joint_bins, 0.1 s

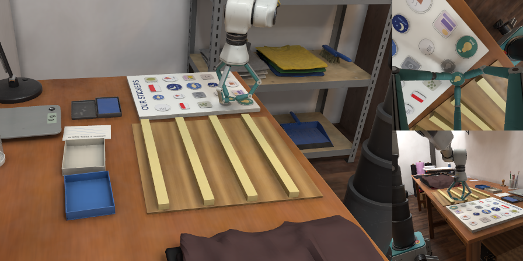R joints 32 70 -69 130 53 -76 -43, 362 -306 24, 0 0 -100, -24 97 0, 28, tips 0 -20 166, 19 10 167, -18 10 167. Torso joints 412. Base. Camera 820 834 636, -26 -83 -50, -96 27 6

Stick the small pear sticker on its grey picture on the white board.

126 128 127 125 127 131 126 20 128 128 128 128 128 128 128 128 128 128 128 128 128
